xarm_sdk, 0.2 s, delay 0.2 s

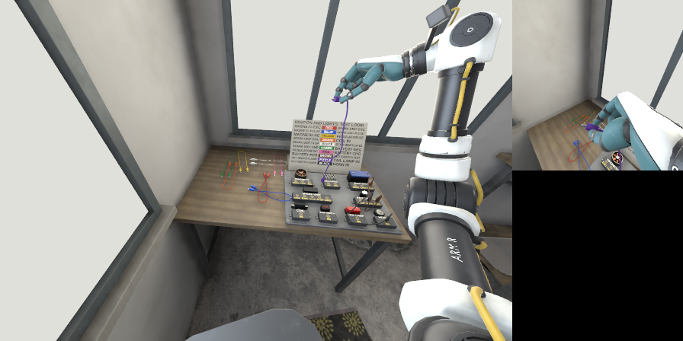R 500 -372 524, 12 59 -80, 97 11 23, 0, tips 15 36 124, 16 58 125, 7 45 63, -10 43 56, -22 42 51. Base. Camera 77 -13 666, 74 -20 -64, -25 -97 1
arm.set_servo_cartesian([499.6, -371.6, 524.0, 163.8, -33.8, 105.8])
arm.set_gripper_position(1)
arm.move_thumb(15.3, 36.3, 124.2)
arm.move_index(15.8, 58.2, 125.4)
arm.move_middle(6.6, 44.8, 62.5)
arm.move_ring(-10.0, 43.2, 55.9)
arm.move_little(-21.8, 41.8, 50.8)
base.move(0.0, 0.0, 0.0)

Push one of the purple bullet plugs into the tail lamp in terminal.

arm.set_servo_cartesian([500.8, -370.5, 523.8, 163.9, -33.8, 105.8])
arm.set_gripper_position(3)
arm.move_thumb(17.0, 48.4, 120.2)
arm.move_index(17.8, 45.7, 120.8)
arm.move_ring(-10.2, 42.6, 55.7)
arm.move_little(-21.4, 41.8, 50.8)
base.move(0.0, 0.2, 0.0)
